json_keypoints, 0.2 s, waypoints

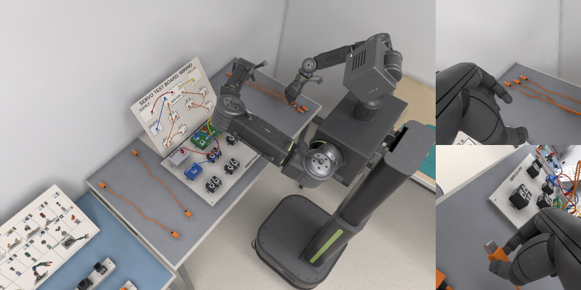R 411 -296 860, 10 2 -99, 0 100 2, 5, tips 18 27 104, 13 50 106, 5 38 53, -9 35 48, -18 35 43. L 553 -128 1073, -20 -37 -91, -88 47 0, 22, tips 12 -15 104, 13 -63 105, 5 -36 63, -8 -34 55, -18 -33 50. Base. Camera -21 725 2067, 37 -40 -84, -75 -66 -2
{"right": {"points": [399.1, -298.2, 979.2, 411.1, -308.7, 859.6, 411.1, -284.1, 860.0], "thumb": [17.7, 26.6, 104.4], "index": [13.1, 50.0, 105.8], "middle": [5.3, 37.7, 52.9], "ring": [-8.7, 35.0, 47.7], "little": [-18.2, 35.0, 43.2]}, "left": {"points": [576.7, -83.3, 1181.9, 534.5, -118.5, 1073.2, 571.5, -138.1, 1073.2], "thumb": [12.3, -15.1, 104.0], "index": [12.7, -62.8, 105.2], "middle": [5.4, -36.3, 62.5], "ring": [-8.2, -33.7, 55.3], "little": [-17.9, -32.6, 49.9]}, "base": [0.0, 0.0, 0.000]}

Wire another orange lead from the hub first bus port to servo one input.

{"right": {"points": [406.3, -293.7, 1045.0, 419.4, -295.0, 925.3, 419.2, -275.0, 926.7], "thumb": [16.6, 46.6, 97.5], "index": [16.8, 31.0, 97.7], "middle": [5.3, 37.8, 52.9], "ring": [-8.9, 35.2, 47.5], "little": [-17.9, 35.1, 43.0]}, "left": {"points": [576.4, -83.3, 1182.2, 534.3, -118.5, 1073.5, 571.3, -138.1, 1073.5], "thumb": [12.5, -14.9, 104.0], "index": [12.7, -63.0, 105.3], "middle": [5.4, -36.3, 62.7], "ring": [-8.3, -33.8, 54.8], "little": [-17.7, -32.6, 50.0]}, "base": [0.0, -0.2, 0.000]}
